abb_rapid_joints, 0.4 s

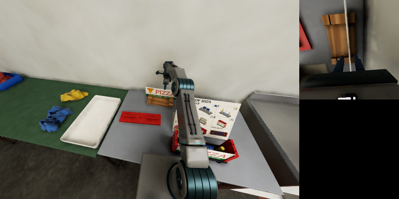R joints -5 65 8 42 -7 73 -76, 764 95 161, 2 1 -100, 100 -7 2, 30. Torso joints 591. Base. Camera 3 159 782, 68 8 -73, 11 -99 0
MoveAbsJ [-4.9,65.1,7.8,41.5,-6.9,72.6,-75.9], vmax, fine, tool0;
g_MoveTo 30.4;
Set_torso [590.6];
Set_base [0.0,0.0,0.0];

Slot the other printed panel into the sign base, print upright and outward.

MoveAbsJ [-7.3,69.6,7.7,37.2,-7.0,72.8,-73.6], vmax, fine, tool0;
